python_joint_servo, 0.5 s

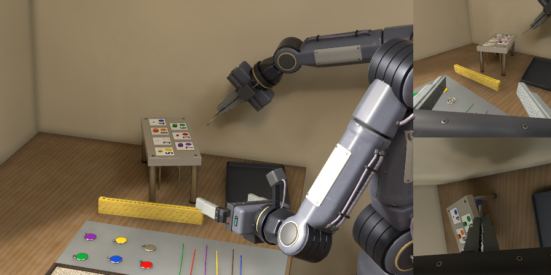R joints -46 44 -23 72 -10 32 92, 633 82 173, 64 26 -72, -59 -43 -68, 3. L joints 70 -8 -7 141 84 76 19, 316 375 140, 97 -17 -17, -20 -97 -15, 110. Torso joints 374. Camera -488 1219 760, 66 -64 -39, -68 -73 6
right.servo_j([-0.805, 0.776, -0.396, 1.252, -0.178, 0.566, 1.597])
right.gripper.move(0.003)
left.servo_j([1.226, -0.132, -0.126, 2.453, 1.474, 1.330, 0.335])
left.gripper.move(0.110)
torso.move(0.374)

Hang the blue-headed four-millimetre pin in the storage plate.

right.servo_j([-0.830, 0.861, -0.387, 1.149, -0.431, 0.465, 1.221])
right.gripper.move(0.000)
